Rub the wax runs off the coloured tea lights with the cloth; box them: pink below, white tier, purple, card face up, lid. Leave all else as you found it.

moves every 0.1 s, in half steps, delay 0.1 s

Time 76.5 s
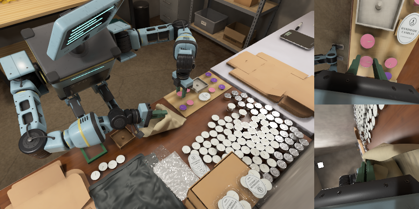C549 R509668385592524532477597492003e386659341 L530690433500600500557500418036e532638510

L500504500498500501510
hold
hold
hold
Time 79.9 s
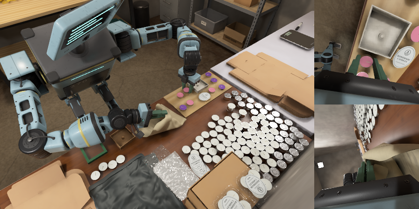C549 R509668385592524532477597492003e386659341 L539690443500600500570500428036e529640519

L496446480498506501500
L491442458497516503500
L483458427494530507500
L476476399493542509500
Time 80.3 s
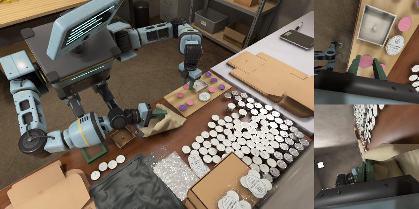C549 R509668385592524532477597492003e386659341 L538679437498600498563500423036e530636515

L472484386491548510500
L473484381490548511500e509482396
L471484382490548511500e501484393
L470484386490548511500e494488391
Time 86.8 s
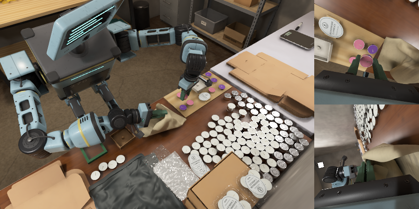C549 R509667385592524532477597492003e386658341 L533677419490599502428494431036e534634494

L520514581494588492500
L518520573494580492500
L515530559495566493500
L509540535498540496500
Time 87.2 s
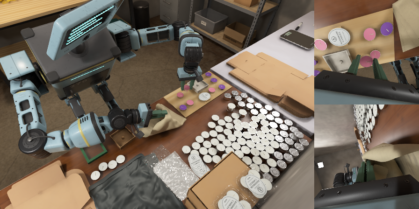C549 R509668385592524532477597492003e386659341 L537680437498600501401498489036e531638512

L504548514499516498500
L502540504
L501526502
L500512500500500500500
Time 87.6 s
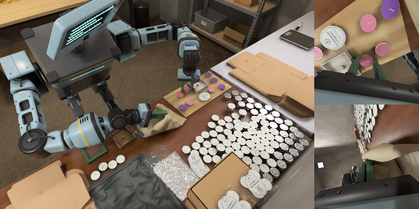C549 R509668385592524532477597492003e386659341 L538690442500600500400500508036e529641518

L499502498500500500510
hold
hold
L500500500
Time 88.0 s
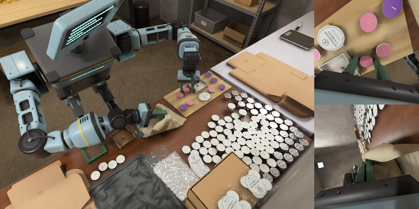C549 R509668385592524532477597492003e386659341 L538691442500600500400500508046e529641518

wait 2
L500480500
L499462494e503484492
L503462466500498500500
L504472435500496500500
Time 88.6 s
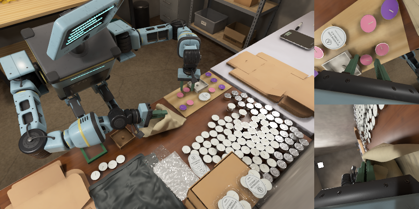C549 R509668385592524532477597492003e386659341 L538687441500600500400500508046e530640517

L507488414500494500500
L509498409500492500500
L506506428500494500500
L504510453
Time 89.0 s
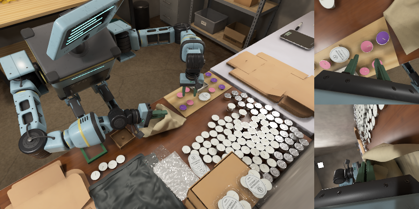C549 R509668385592524532477597492003e386659341 L540683424500600500400500503046e533638500

L501508478
hold
L500500500
hold
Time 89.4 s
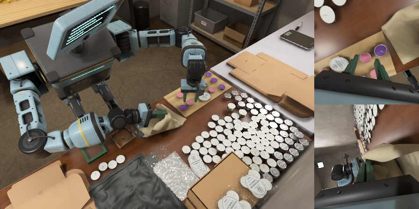C549 R509668385592524532477597492003e386659341 L540685418500600500400500502046e534638494

L502500499500496500500
L503500501500482500500e500494500
L503500501500464500500
L503500501500440500500
L504500500500424500500
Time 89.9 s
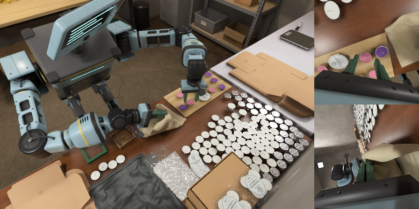C549 R509668385592524532477597492003e386659341 L541685418500600500401500488046e534638494

L504500500500434500500e500496500
L503500501500454500500
L501500502500476500500
hold
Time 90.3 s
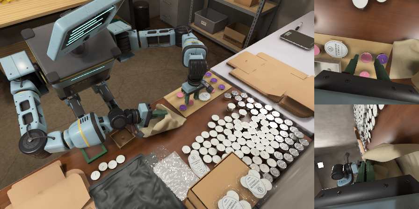C549 R509668385592524532477597492003e386659341 L542685418500600500417500444046e534637494

hold
hold
L499500498500518500500
L499500498500538500500
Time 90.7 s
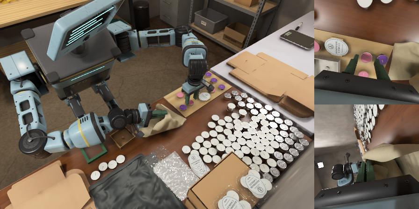C549 R509668385592524532477597492003e386659341 L542685418500600500418500443046e534638494

L497500499500560500500
L496500500500574500500e500498500
L497500499500564500500
L500500500500542500500
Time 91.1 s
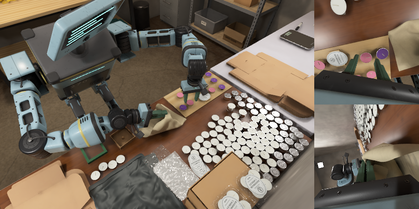C549 R509668385592524532477597492003e386659341 L541685418500600500401500485046e534638494

L500500500500522500500
hold
hold
L500516500500504500500
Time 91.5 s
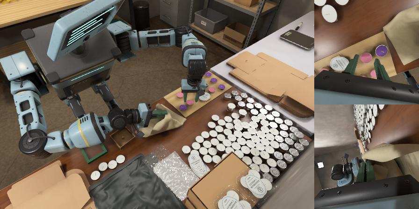C549 R509668385592524532477597492003e386659341 L541685418500600500400500500046e534638494

L500528500500508500500
L501528502500506500500
L501522502500504500500
L500512500
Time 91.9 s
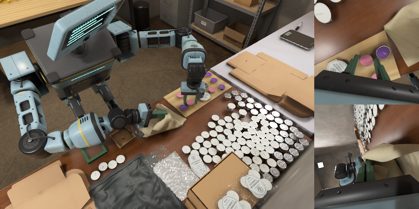C549 R509668385592524532477597492003e386659341 L541690418500600500400500504046e534640494

hold
hold
L500500500500500500495
hold
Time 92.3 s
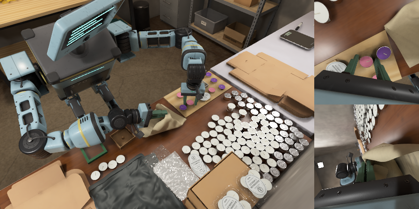C549 R509668385592524532477597492003e386659341 L541691418500600500400500505045e534640494

L500500500500500500495
hold
L500500500500500500495
hold
L500500500500500500495
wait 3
L500484500
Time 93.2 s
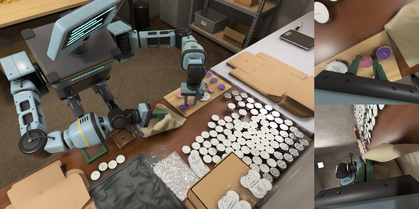C549 R509668385592524532477597492003e386659341 L541691418500600500400500505036e534640494

L500470500500504500500
L498474501500524500500
L498486501500548500500e499488498
L497496499500570500500
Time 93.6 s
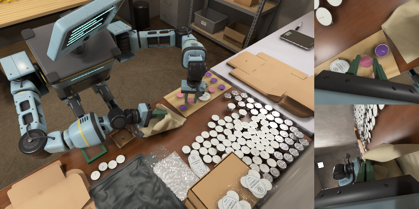C549 R509668385592524532477597492003e386659341 L541686418500600500401500513036e534639494

L497500499500582500500
L498510501500566500500
L498514501500542500500
L498520501500520500500
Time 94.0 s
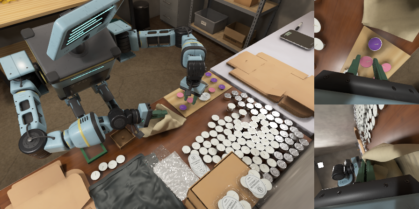C549 R509668385592524532477597492003e386659341 L540686418500600500421500561036e534639494

L500524500
L501516502
L500506500500500500510
L500500500
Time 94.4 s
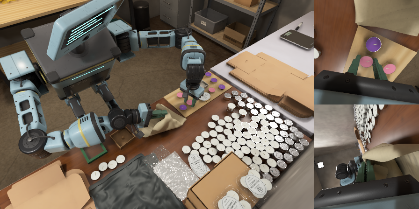C549 R509668385592524532477597492003e386659341 L540691418500600500427500568036e534640495

hold
hold
hold
hold
L500482500500496500500
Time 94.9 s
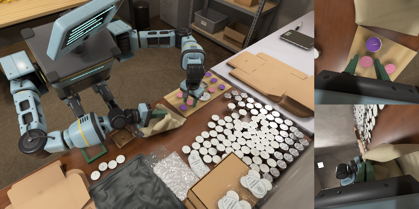C549 R509668385592524532477597492003e386659341 L540691418500600500427500568046e534640494

L500466500500488500500
L501470497500460500500e499482498
L501484497500432500500
L502494499500434500500
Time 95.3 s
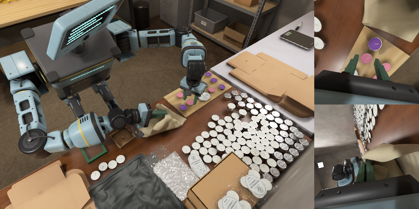C549 R509668385592524532477597492003e386659341 L541685418500600500414500551046e534638494

L502498499500452500500
L502500499500474500500
hold
hold
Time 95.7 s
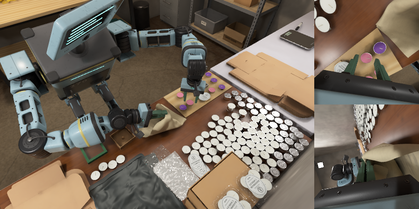C549 R509668385592524532477597492003e386659341 L541685418500600500402500522046e534638494

hold
L500514500500502500500
L501526502500504500500
L501528502
L498522501
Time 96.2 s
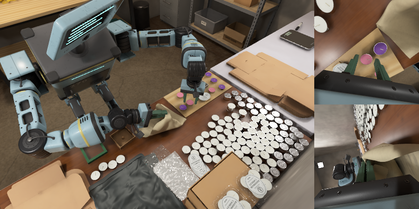C549 R509668385592524532477597492003e386659341 L541688418500600500403500524046e534639494

hold
L500502500
L500500500500500500495
hold
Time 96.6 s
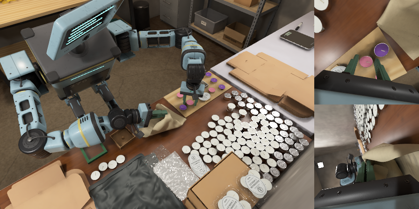C549 R509668385592524532477597492003e386659341 L541691418500600500403500524046e534640494

L500500500500500500495
hold
L500500500500500500495
hold
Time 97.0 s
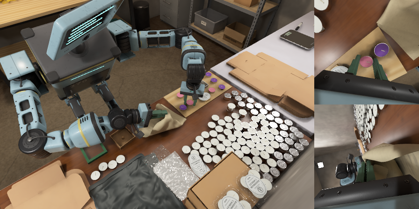C549 R509668385592524532477597492003e386659341 L541691418500600500403500524037e534640494

L500500500500500500495
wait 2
L500480500
L499460498500496500500
L496450491501482502500e500478485
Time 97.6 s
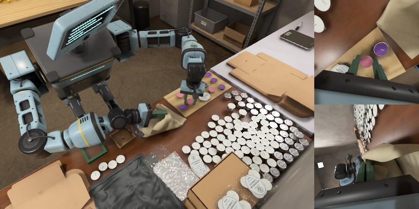C549 R509668385592524532477597492003e386659341 L541688418500600500403500524036e534640494

L489450481504462505500e499472472
L484460468506436508500
L477474458506418508500
L476486456508410509500
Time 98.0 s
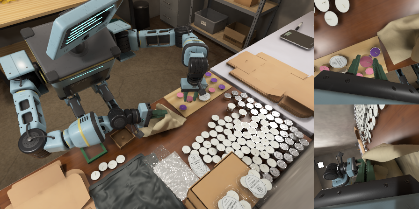C549 R509668385592524532477597492003e386658341 L538678413495600502401495486036e534635489

L476486454507408510500e495486454
L476486454507408510500
L476486454506408508500
L474486450506406508500
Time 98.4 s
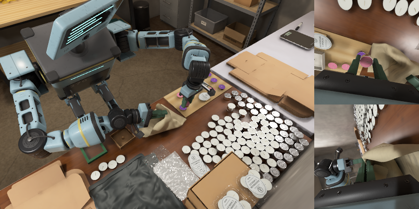C549 R509668385592524532477597492003e386658341 L533675403486599501434491425036e533633479

L474486450507408510500e493488468
L472488455506422508500
L466490462505438507500
L464494472502464504500
